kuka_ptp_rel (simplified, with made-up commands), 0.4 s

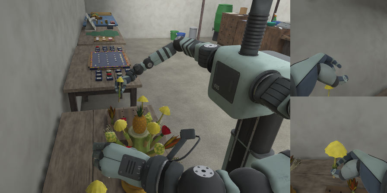R joints 85 92 64 93 -4 -28 -37, 480 -409 984, 25 81 -53, 96 -27 3, 2, tips 13 28 104, 13 48 105, 6 38 53, -8 35 48. L joints 125 67 42 85 -15 -28 -32, 610 291 1213, 27 -82 -50, -87 2 -50, 16, tips 13 -19 104, 13 -59 105, 6 -36 62, -9 -33 55. Torso joints 797. Base. Camera 626 617 1513, -25 -85 -47, -96 26 3

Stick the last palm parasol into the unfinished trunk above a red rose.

R: PTP_REL {A1 0.41, A2 -13.61, A3 4.53, A4 -7.42, A5 -1.52, A6 -14.08, A7 5.16}
R: GRIP(0.0)
L: PTP_REL {A1 -0.02, A2 0.09, A3 -0.05, A4 0.11, A5 -0.05, A6 0.04, A7 -0.09}
L: GRIP(16.0)
SET_torso({t1 0.8})
